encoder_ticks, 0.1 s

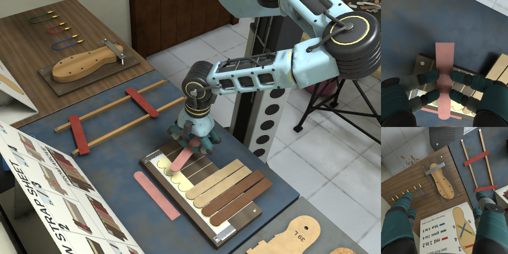R joints 111 16 -93 77 109 -97 -28, 489 -27 1149, 0 0 -100, 0 100 0, 112, tips 19 -66 131, 19 66 131, -19 66 131, -19 -66 131. L joints 68 103 -102 132 70 -62 -11, 274 384 863, 0 -1 -100, -71 70 -1, 15, tips 19 16 108, 19 -15 108, -19 -16 108, -19 16 108. Torso joints 739. Base. Camera 475 974 1590, -21 -66 -72, -97 24 6
3309,2225,995,2926,3288,940,1734,112,19,-66,131,19,66,131,-19,66,131,-19,-66,131,2824,3217,886,3551,2844,1342,1924,15,19,16,108,19,-15,108,-19,-16,108,-19,16,108,739,0,0,2048

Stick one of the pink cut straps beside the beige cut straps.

3308,2225,993,2926,3287,942,1733,112,19,-66,131,19,66,131,-19,66,131,-19,-66,131,2801,3293,861,3491,2872,1410,1601,0,19,11,105,19,-8,104,-19,-8,103,-19,8,103,740,0,0,2048
